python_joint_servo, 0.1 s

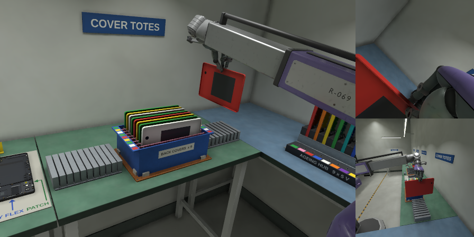R joints 3 99 304 -53 -98 76, 819 -198 345, -12 -27 -96, 2 -96 27, 0, tips 15 40 121, 23 53 121, 6 53 122, -8 28 66, -17 30 58. Torso joints 691. Base. Camera 51 597 539, 74 -55 -38, -57 -82 9
arm.servo_j([0.049, 1.723, 0.304, -0.931, -1.705, 1.329])
arm.gripper.move(0.000)
arm.move_thumb(0.015, 0.040, 0.121)
arm.move_index(0.023, 0.053, 0.121)
arm.move_middle(0.006, 0.053, 0.122)
arm.move_ring(-0.008, 0.028, 0.066)
arm.move_little(-0.017, 0.030, 0.058)
torso.move(0.691)
base.move(0.000, 0.000, 0.000)

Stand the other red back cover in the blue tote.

arm.servo_j([-0.003, 1.751, 0.257, -0.916, -1.599, 1.212])
arm.move_thumb(0.017, 0.057, 0.114)
arm.move_index(0.022, 0.046, 0.119)
arm.move_middle(0.005, 0.046, 0.119)
arm.move_ring(-0.008, 0.028, 0.064)
arm.move_little(-0.017, 0.031, 0.057)
base.move(0.000, 0.000, -0.001)
